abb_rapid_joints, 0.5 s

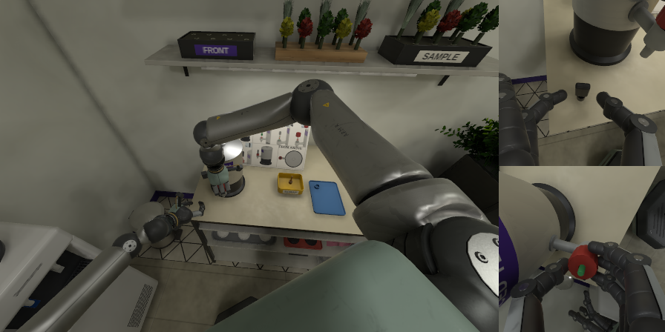R joints 95 18 -115 87 -68 -4 -13, 588 -113 169, 15 -7 -99, -98 13 -16, 34, tips 0 -24 145, 23 17 145, 0 27 147, -23 18 145. L joints 29 34 -60 94 -19 -25 139, 597 15 84, 57 -55 -61, -69 -72 1, 39, tips 0 29 145, 23 -96 135, 0 -28 146, -23 -103 129. Torso joints 852. Base. Head -25 47. Camera 129 -33 779, 62 -28 -73, -42 -91 0
T_ROB_R: MoveAbsJ [95.0,18.4,-114.7,87.1,-67.7,-4.0,-13.4], vmax, fine, tool0;
T_ROB_R: g_MoveTo 33.7;
T_ROB_R: Set_thumb [0.0,-24.0,144.8];
T_ROB_R: Set_index [23.0,16.8,144.8];
T_ROB_R: Set_middle [0.0,27.4,146.6];
T_ROB_R: Set_ring [-23.0,17.6,144.7];
T_ROB_L: MoveAbsJ [29.3,33.7,-59.6,94.0,-18.6,-25.3,139.0], vmax, fine, tool0;
T_ROB_L: g_MoveTo 39.3;
T_ROB_L: Set_thumb [0.0,29.3,145.1];
T_ROB_L: Set_index [23.0,-95.5,135.2];
T_ROB_L: Set_middle [0.0,-27.7,146.4];
T_ROB_L: Set_ring [-23.0,-102.7,128.9];
Set_torso [852.4];
Set_base [0.0,0.0,0.0];
Set_head [-24.6,46.8];

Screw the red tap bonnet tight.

T_ROB_R: MoveAbsJ [90.3,20.4,-107.1,86.4,-73.3,-8.6,47.4], vmax, fine, tool0;
T_ROB_R: g_MoveTo 18.7;
T_ROB_R: Set_thumb [0.0,-11.4,140.8];
T_ROB_R: Set_index [23.0,15.4,144.4];
T_ROB_R: Set_middle [0.0,14.3,144.5];
T_ROB_R: Set_ring [-23.0,16.2,144.9];
T_ROB_L: MoveAbsJ [29.3,33.8,-59.5,94.2,-18.7,-25.4,139.2], vmax, fine, tool0;
T_ROB_L: g_MoveTo 39.1;
T_ROB_L: Set_thumb [0.0,29.4,145.0];
T_ROB_L: Set_index [23.0,-99.5,131.6];
T_ROB_L: Set_middle [0.0,-27.8,146.3];
T_ROB_L: Set_ring [-23.0,-103.0,128.6];
Set_torso [851.1];
Set_base [0.0,-0.2,0.0];
